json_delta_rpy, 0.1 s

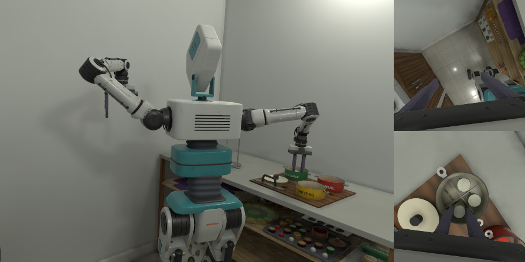R 153 -692 53, 0 1 -100, -49 -87 0, 35. L 330 341 363, 0 0 -100, 0 -100 0, 128. Base. Camera -1176 515 527, 92 -37 -15, -36 -93 6

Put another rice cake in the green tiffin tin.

{"right": {"position": {"x": -0.2, "y": 0.0, "z": -3.9}, "rotation": {"roll": 0.1, "pitch": 0.0, "yaw": -0.2}, "grip": 0.34}}
